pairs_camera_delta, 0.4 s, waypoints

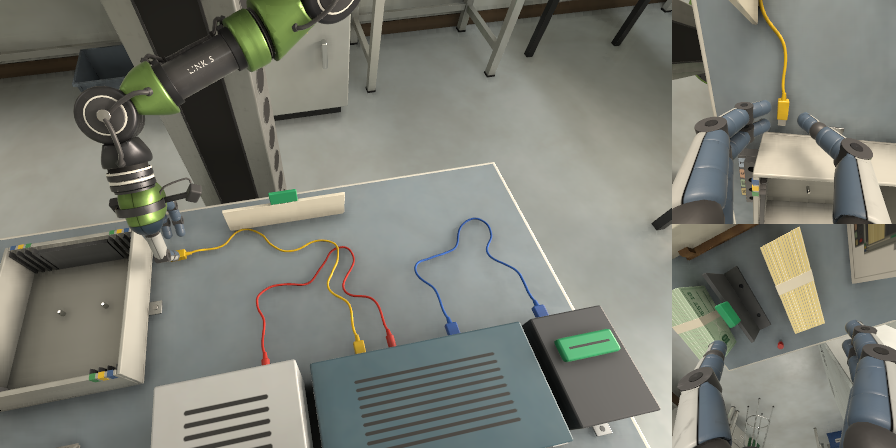R -812 170 447, 0 53 85, -7 85 -53, 126, tips 0 -75 146, 12 74 147, -12 74 147. L -285 32 665, 1 53 85, 21 83 -52, 29, tips 0 24 146, 12 -22 147, -12 -22 147. Base. Camera 1456, 0 -53 -85

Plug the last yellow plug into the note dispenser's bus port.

R: position x=+0 y=+0 z=+0 rotation rx=-0.1 ry=+0.0 rz=+0.0 | L: position x=-4 y=+13 z=+21 rotation rx=+0.1 ry=-0.2 rz=-0.3 grip=-8 thumb thumb_x=+0 thumb_y=-5 thumb_z=-1 index index_x=+0 index_y=+4 index_z=-1 middle middle_x=+0 middle_y=+4 middle_z=-1 | base forward=+0 left=+0 turn_left=+0.0
